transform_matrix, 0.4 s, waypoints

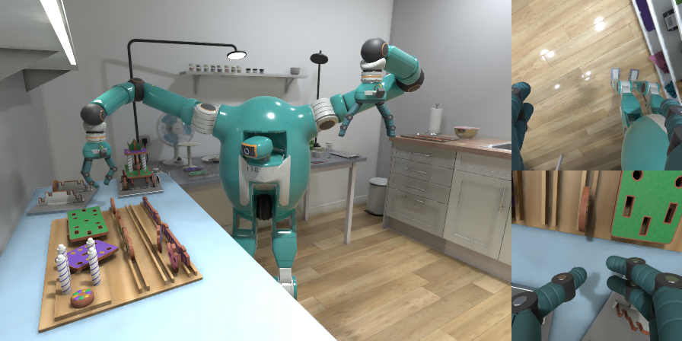R 252 -577 112, -2 -3 -100, 72 -69 1, 19, tips 0 -19 145, 12 18 146, -12 18 147. L 316 314 299, 0 0 -100, 0 -100 0, 126, tips 0 75 145, 12 -74 147, -12 -74 147. Base. Camera 1250 3 414, -97 -3 -25, -3 100 0
right matrix: 0.693 0.721 -0.019 0.252 0.720 -0.693 -0.034 -0.577 -0.038 0.010 -0.999 0.112; gripper: 0.019; thumb: 0.000 -0.019 0.145; index: 0.012 0.018 0.146; middle: -0.012 0.018 0.147
left matrix: 1.000 0.001 0.001 0.316 0.001 -1.000 -0.001 0.314 0.001 0.001 -1.000 0.299; gripper: 0.126; thumb: 0.000 0.075 0.145; index: 0.012 -0.074 0.147; middle: -0.012 -0.074 0.147
base: 0.000 0.000 0.000

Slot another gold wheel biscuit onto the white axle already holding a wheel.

right matrix: 0.837 0.547 0.002 0.281 0.547 -0.837 -0.005 -0.528 -0.001 0.005 -1.000 0.100; middle: -0.012 0.018 0.146
left matrix: 1.000 0.001 0.002 0.317 0.001 -1.000 -0.002 0.313 0.002 0.002 -1.000 0.299
